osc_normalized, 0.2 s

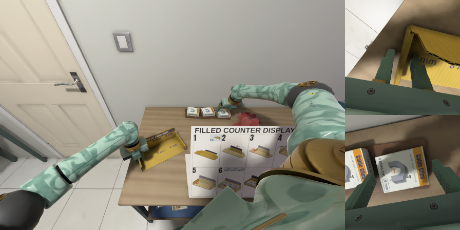R 469 -692 52, 33 -19 -92, -50 -87 0, 95. L 467 -59 22, 0 -1 -100, -8 -100 1, 28. Base. Head -33 42. Camera 143 -46 562, 63 -41 -66, -54 -84 0

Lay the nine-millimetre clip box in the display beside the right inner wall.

[0.010, 0.009, -0.103, 0.000, 0.000, 0.000, -0.74, 0.000, 0.000, 0.000, 0.000, 0.000, 0.000, 0.50, 0.000, 0.000, 0.000, 0.000, 0.000]
